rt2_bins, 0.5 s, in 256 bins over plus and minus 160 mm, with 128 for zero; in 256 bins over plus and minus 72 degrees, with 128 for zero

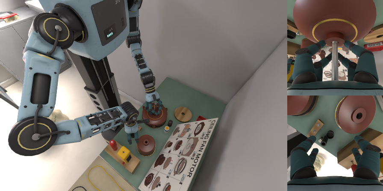R 288 -232 886, 0 0 -100, 56 -83 0, 92, tips 19 -54 131, 19 55 131, -19 55 132, -19 -55 132. L 353 -50 872, 48 -40 -78, 66 75 1, 42, tips 18 29 130, 19 -30 131, -19 -7 131, -19 7 131. Base. Camera 475 -452 1583, -28 54 -79, 90 43 -2

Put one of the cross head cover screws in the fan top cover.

0 125 139 122 128 128 128 158 128 147 113 128 108 113 128 109 114 128 147 114 128 128 128 128 128 128 104 128 137 129 128 120 128 128 103 128 128 152 128 128 128 128
